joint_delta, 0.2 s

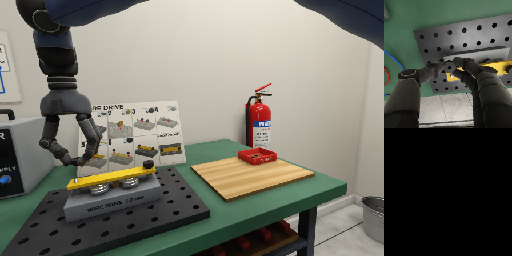R joints -29 147 14 90 -58 46 -70, 783 -532 120, 0 0 -100, -95 -30 0, 18, tips 0 -20 176, 15 20 177, -15 21 178. Torso joints 479. Base. Camera 408 -115 266, 14 -97 -18, -99 -13 -6

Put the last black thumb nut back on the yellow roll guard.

R511502500521507498279485t500512495i500490496m500489496 T499 B500500500
